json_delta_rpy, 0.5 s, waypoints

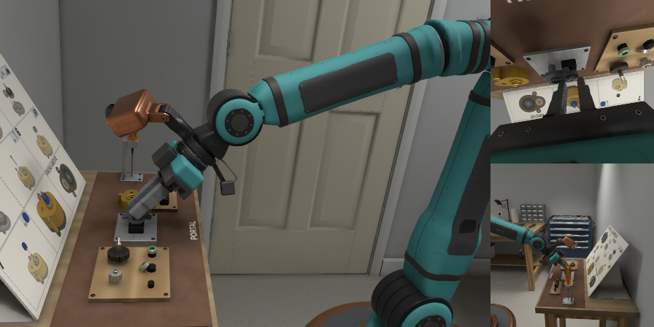R 669 23 51, 69 5 -72, -8 100 0, 19. Camera 691 760 433, -24 -90 -36, -97 22 11

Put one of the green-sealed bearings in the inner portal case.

{"arm": {"position": {"x": -13.7, "y": 49.7, "z": 22.1}, "rotation": {"roll": -0.1, "pitch": 0.9, "yaw": 4.2}, "grip": 0.25}}
